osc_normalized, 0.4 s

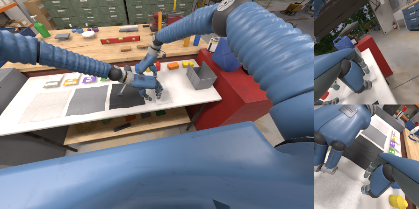R 785 -94 871, 1 -26 -97, 3 97 -26, 35, tips 26 44 198, 37 105 200, 7 106 200, -22 107 193. L 588 -85 872, 1 -27 -96, -1 96 -27, 34, tips 26 -45 198, 37 -104 200, 7 -105 199, -22 -106 194. Camera 96 -14 1475, 57 -11 -81, -19 -98 0

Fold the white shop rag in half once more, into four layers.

[-0.098, -0.122, 0.135, 0.169, -0.045, -0.411, 0.42, -0.001, -0.030, 0.000, 0.000, 0.026, 0.000, 0.000, 0.026, 0.000, 0.000, 0.026, 0.000, 0.030, 0.251, 0.178, 0.160, 0.033, 0.173, 0.49, -0.001, 0.010, 0.000, 0.000, -0.019, 0.000, 0.000, -0.012, 0.000, 0.000, -0.018, 0.001]
